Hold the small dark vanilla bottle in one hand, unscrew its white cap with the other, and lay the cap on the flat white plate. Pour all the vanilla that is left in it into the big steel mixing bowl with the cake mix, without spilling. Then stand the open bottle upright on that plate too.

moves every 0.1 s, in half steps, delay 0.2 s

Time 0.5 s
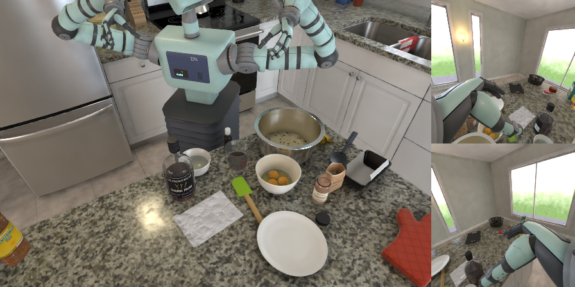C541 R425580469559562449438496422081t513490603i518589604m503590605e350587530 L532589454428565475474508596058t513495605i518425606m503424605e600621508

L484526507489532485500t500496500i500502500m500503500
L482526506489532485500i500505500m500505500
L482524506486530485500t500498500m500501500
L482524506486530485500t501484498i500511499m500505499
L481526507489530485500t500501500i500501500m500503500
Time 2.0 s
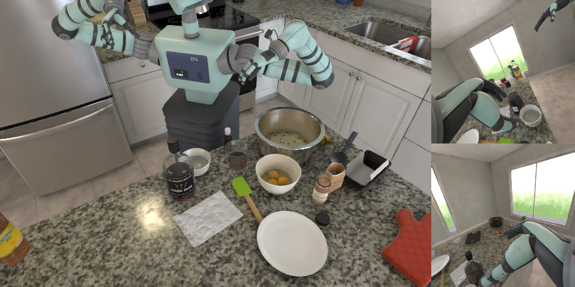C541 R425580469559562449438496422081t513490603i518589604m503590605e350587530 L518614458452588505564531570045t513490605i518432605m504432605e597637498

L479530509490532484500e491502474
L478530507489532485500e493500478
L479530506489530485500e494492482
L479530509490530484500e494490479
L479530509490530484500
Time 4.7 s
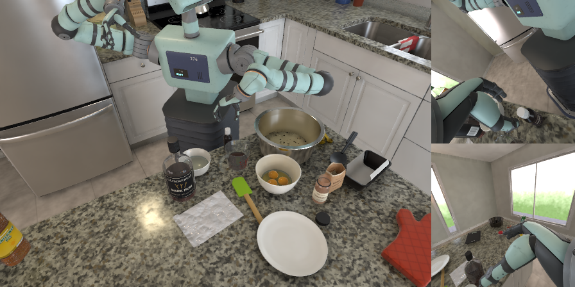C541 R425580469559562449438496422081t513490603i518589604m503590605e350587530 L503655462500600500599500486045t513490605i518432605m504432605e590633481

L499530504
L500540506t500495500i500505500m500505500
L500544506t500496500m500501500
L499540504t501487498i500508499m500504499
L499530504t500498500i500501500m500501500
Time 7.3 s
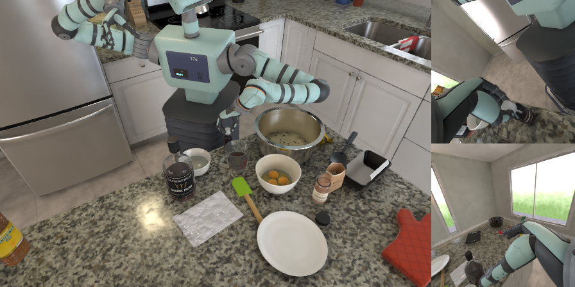C541 R424580469559562449438496422081t513490603i518589604m503590605e350587530 L503669462500600500599500486014t513474604i518446605m503448605e590643484

R508508497499490492500t500511501i500488501m500488500 L500472503e499490492
R512514492500486484500t500507501m500490500 L499458504t501485495m501505498
R516518487500482482500t500505500m500495500 L497448503t502485495i500512496
R520524483501476480500t500503500m500498500 L499436502t502483494i500513496m501506498
R525528480503474479500t500506500m500498500 L500426503t502482494
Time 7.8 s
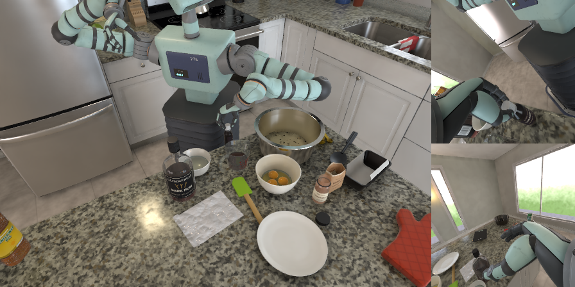C541 R428583466570556456446502416065t513499605i518576606m503578605e348594527 L503661462500600500599500486013t513473604i518446605m503449604e590638482

R529530478501474477500t500501500m500499500 L499420502
R532534478500472476500 L500414500500500503500
R535538475501472477500t500499500 L500414494499500507500
R540540471500472479500 L498416487501502511500
R550548466498470480500 L496432473501502517500
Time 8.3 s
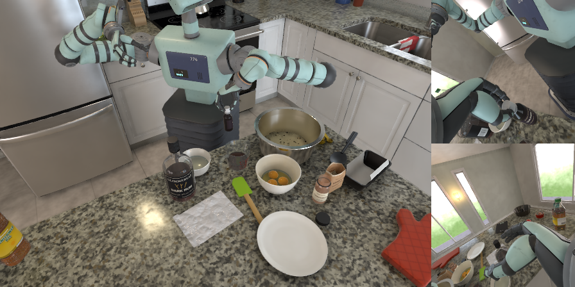C541 R437592460589540478471512405062t513502605i518577605m503577605e349614517 L503639461498600499599502486013t513473604i518446605m504449605e589622479

R555554460499470483500e516550475 L495454459502504525500e490524481
R560558457498474487500e547578454 L495472454501504530500
R563560457498478493500 L495482454500504531500
R566560456497482500500 L493486452501504530500
R568558458494488508500 L492486457499502528500
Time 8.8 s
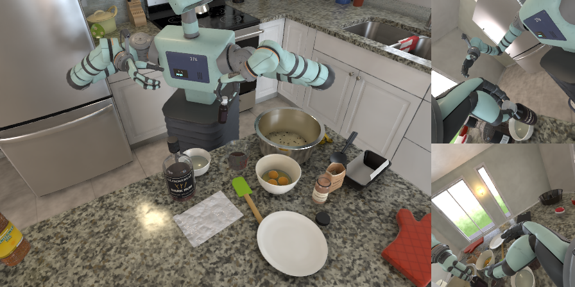C541 R453607449596527502499513401062t513502605i518577605m503577605e359635505 L501627450475597501595525482013t513473604i518446605m504449605e587627475

R565556461491496516500 L493488462499502526500
R565554464491500523500 L493490465500502524500
R564550468489504525500 L493490471500502521500
R559546474489508525500 L495492475499502517500
R550536485493506518500e543494474 L496492480498502514500
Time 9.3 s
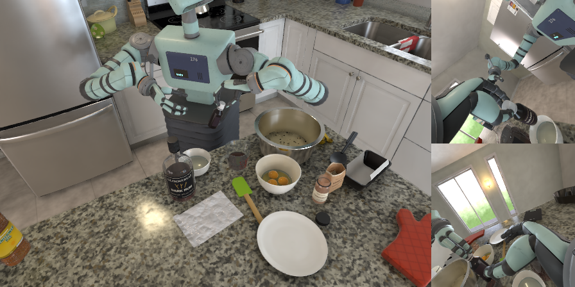C541 R472624438591541505503506400062t513502605i518577605m503577605e373636494 L498624439453588503586547480013t513473604i518446605m504449605e582639470

R539524497498504509500e537506481 L496494486500500513500
R523510504e522504490 L495496493t502483494i498514495
R507500504
hold
hold
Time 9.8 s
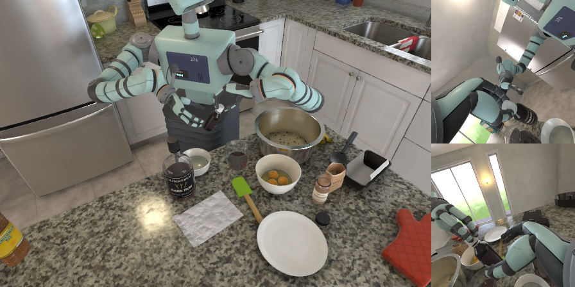C541 R481631435587549501499504400062t513502605i518577605m503577605e381636490 L497624435445583503581554480013t513473604i517446605m504449605e579643468

hold
hold
R497496503
R496494505
hold
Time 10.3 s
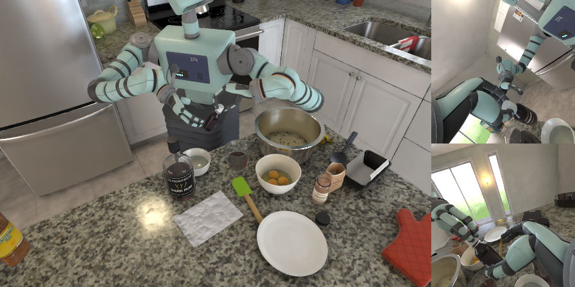C541 R481631435587549501499504400062t513502605i518577605m503577605e381635490 L498624435445584503581554480013t513473604i517446605m504449605e579643468

hold
hold
R515506505498500499500t500504500i500496500m500496500
R530514505i500495500m500495500
R543520505500500497500t500501500i500499500m500499500
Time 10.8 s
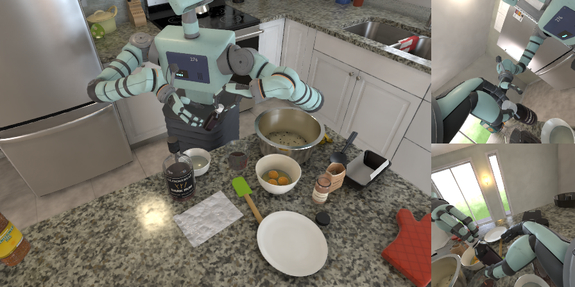C541 R482631435587549501499504400060t513503605i518576605m503576605e381636490 L497624435445584503581554480013t513473604i517446605m504449605e579643468

R549524507498500496500t500509500i500495500m500497500
R547524506498500496500t500502500i500499500m500499500
R542522507498500496500t500506500i500496500m500497500
R535518506t500498500i500501500m500499500 Lt500483494i500514495m500505498
R530514505500500497500
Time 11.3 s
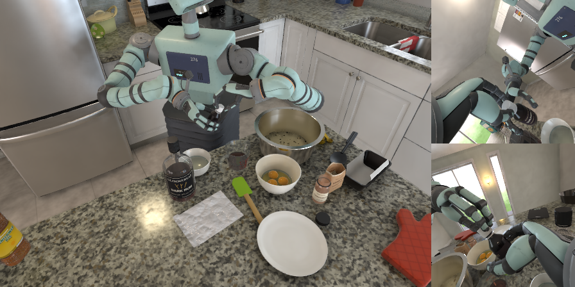C541 R495638436589546501500503400049t513509605i518571605m504572605e391642487 L498624435445584503581554480013t513473604i517446605m504449605e579643468

R525510505500500497500e517500496
R517506504e510492495
R507502504e505494497
hold
hold
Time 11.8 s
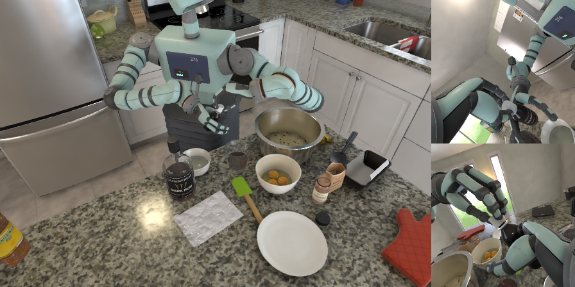C541 R501641436590544501500503400051t513508605i518572605m504571605e395642486 L498624435445584503581554480012t512473604i518446605m503449605e579643468

Rt507505500i500494500m500494500
Rt516517500i500488501m500489501
Rt514523498i501484498m500484496
Rt509527495i501482496m500483494 Lt503483494
Rt503527492i500483495m500484493
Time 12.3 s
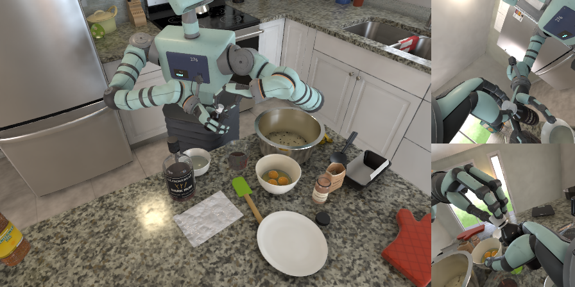C541 R501641436590544501500503400027t526521605i518561606m504561605e395642486 L497624435445584503582554480012t511473604i518446605m503449605e579643468

Ri499484493m501485491
Rt500510496i498485492m501486490
Rt499510496i498485491m500487490
Rt499511495i498486490m500489489
Rt499512494i499489490m500490488
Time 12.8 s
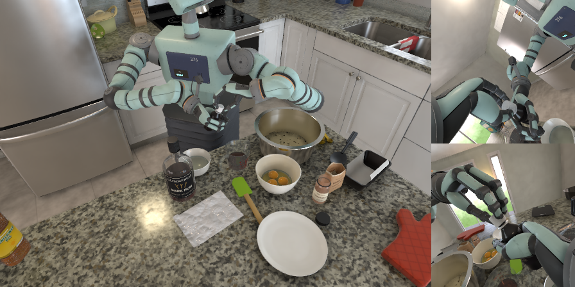C541 R501641436590545501500502400000t529546598i517537596m504537591e395642486 L497624435445584503582554480013t512473604i518446605m503449605e579643468

Rm500491487
Rt498511494m500493487
Rm501495487 Lt503480492i499516493m501506497
Rt499499501 Lt504474488i498520491m501509496
Rt500498501m501498489 Lt504473487i498521491
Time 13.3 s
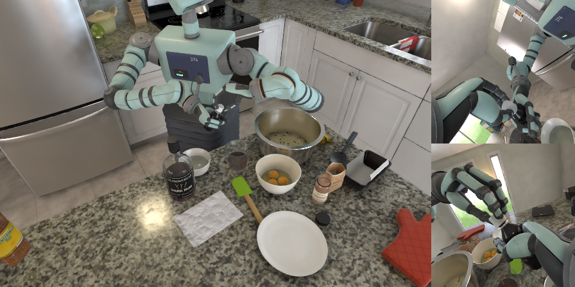C541 R501641436590545501500503400000t529548597i517534592m504524572e395642486 L497624435445584503582554480012t513473604i519447605m503449605e579643468

Rt500499501m500498489
Rt500504498m500499489 Lt503472487
Rt500509496m499500491 L500494503504494501500
R499498504498500499500m499501492 L500494503508488499500
R499498504 L499496504508486499500
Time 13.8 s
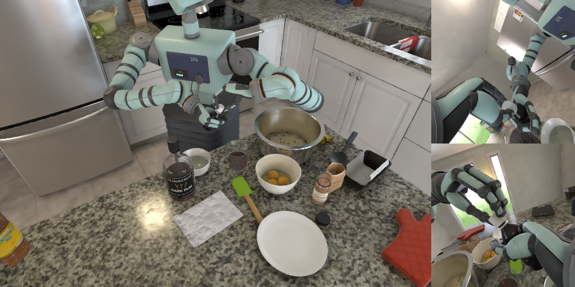C541 R501641436590545501500503400000t531542598i517532590m505524564e395642486 L497624435445583504582555482012t513473604i514447605m503450605e580643469

L497494503510484501500
L499494502511484499500
L499496502510484498500
L499496504508484499500
L500494503510484501500
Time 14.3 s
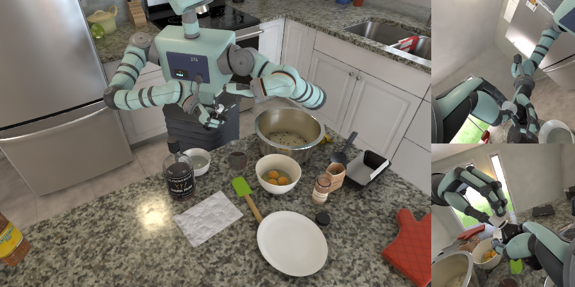C541 R501641436590544502500503400000t531544597i517532590m504525563e395642486 L497624435445584504584555499012t510474604i514447605m503450605e583641472

L499494502510484501500
L499496502510484501500
L499496502511484499500
L499494502510484498500t509471487i502519492
L499494502508484499500
